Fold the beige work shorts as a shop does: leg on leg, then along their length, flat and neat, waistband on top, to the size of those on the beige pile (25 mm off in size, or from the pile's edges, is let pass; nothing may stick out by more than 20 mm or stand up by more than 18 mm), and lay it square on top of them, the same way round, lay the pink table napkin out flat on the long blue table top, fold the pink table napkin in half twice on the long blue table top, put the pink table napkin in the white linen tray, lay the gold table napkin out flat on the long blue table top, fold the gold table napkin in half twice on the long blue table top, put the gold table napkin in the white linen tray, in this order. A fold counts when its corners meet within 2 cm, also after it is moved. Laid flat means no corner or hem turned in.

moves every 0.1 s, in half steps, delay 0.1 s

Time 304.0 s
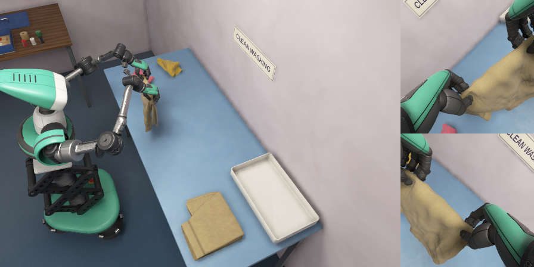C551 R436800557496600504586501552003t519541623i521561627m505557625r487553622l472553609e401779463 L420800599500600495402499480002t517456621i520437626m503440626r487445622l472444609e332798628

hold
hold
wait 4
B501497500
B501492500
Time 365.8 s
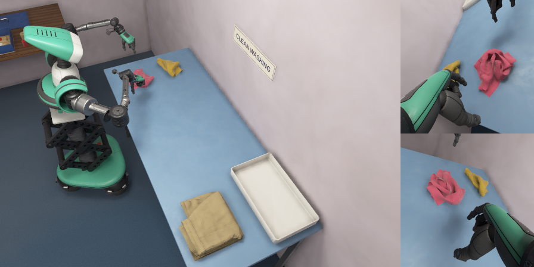C551 R400849634499600499543501590051t515501625i515590625m506543575r490540566l478539560e396802527 L375841725500600500412500548051t515498625i515408626m506456575r490460566l478461559e274806730

R481520549502476500500t500504500i500495500 L511532485500528500500t500495500
R483520549500476500500t500505500i500495500 L513532485500528500500t500492500i500506500
R483520549500476500500i500495500 L513532485500526500500t500496500i500503500
R481520549502476500500t500506500i500495500e511506545 L511532485500526500500t500495500i500506500
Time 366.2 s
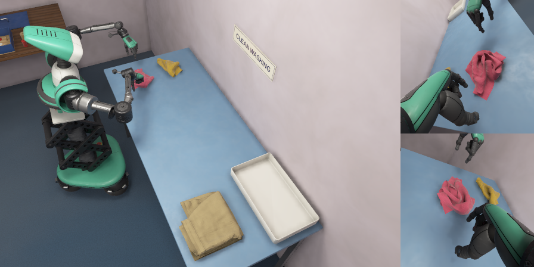C551 R396853644499600499526501597041t515507625i515583625m506543575r490540566l478539560e400805537 L378848722500600500424500565042t515492624i515414626m506456575r490460566l478461559e280810730

R481520549502476500500t500509500i500495500 L511532485500528500500t500496500
R483518549502476498500t500510500i500495500 L511532485500528500500t500494500i500506500
R483518549502476498500t500509500i500495500 L513532485500526500500t500491500i500505500
R483520549502476500500t500503500i500495500 L513532485500526500500t500490500i500505500
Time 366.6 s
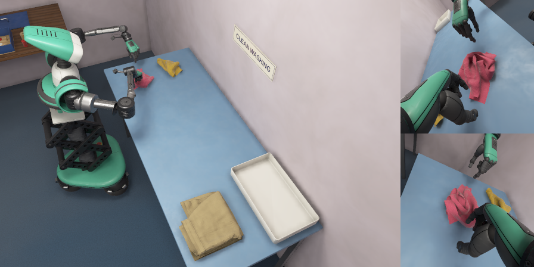C551 R392858656500600499506501600027t515518625i516576625m506543575r490540566l478539560e402807547 L381856719500600500440500580031t515485624i515421626m506456575r490460566l478461559e286814730

R483518543502478500500t500503500i500495500 L511528487500524500500t500496500i500506500
R486514537500482500500t500504500i500495500 L509524489500522500500t500497500i500506500e528504496
R490510529500486500500i500496500 L505518490500516500500t500497500i500506500e520502497
R491508521502490500500t500507499i500494499m500500499r500500499l501500499 L506512494500512500500t500496500i500505500
